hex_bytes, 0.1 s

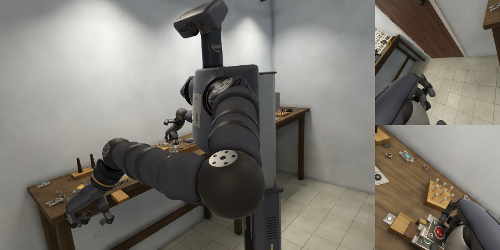R -132 435 1430, 0 100 0, -66 0 75, 24, tips 17 20 107, 17 72 108, 6 45 62, -10 42 56, -22 42 51. L -279 368 553, 0 100 0, 100 0 0, 29, tips 16 -17 107, 17 -77 108, 6 -44 74, -10 -40 66, -22 -39 59. Base. Camera 521, -2 22 98, 100 9 0

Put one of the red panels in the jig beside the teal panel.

7168128558018057E0E98800800800800800800800800800800800800800800800800800800800800800B4C800800800800800800800800800800800800800800800800800800
